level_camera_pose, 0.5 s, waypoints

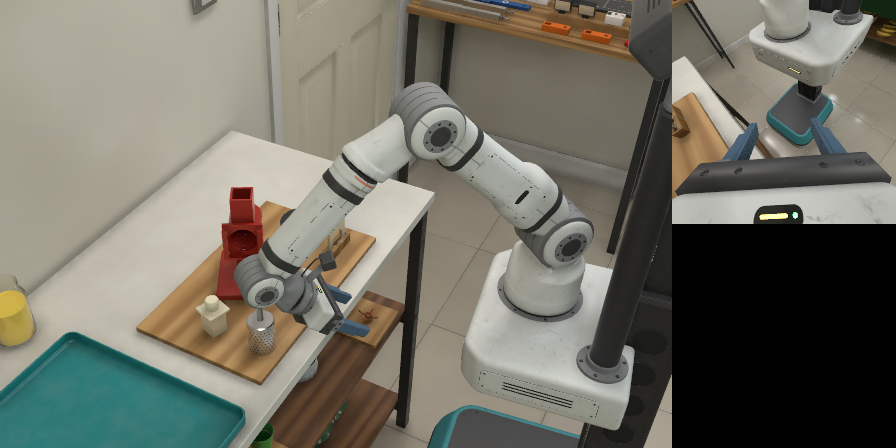R 32 1033 1051, 69 65 32, 37 6 -93, 75. Camera 1112, 0 62 79, 100 0 0
R508758513569565532537506407075

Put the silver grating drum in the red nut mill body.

R496766502538559571582513445075
